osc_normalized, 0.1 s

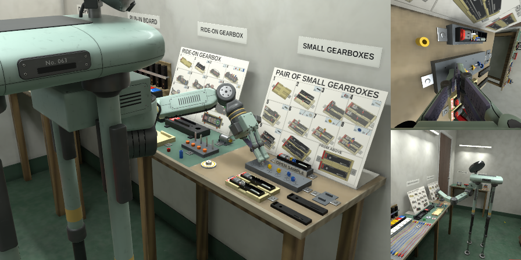R 687 -37 40, 0 -70 -71, 0 -71 70, 1. Base. Camera -261 -836 628, 59 71 -37, 77 -64 -1

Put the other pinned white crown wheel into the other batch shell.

[-0.013, -0.006, 0.056, 0.034, -0.046, -0.056, 0.99, 0.000, 0.000, 0.000]
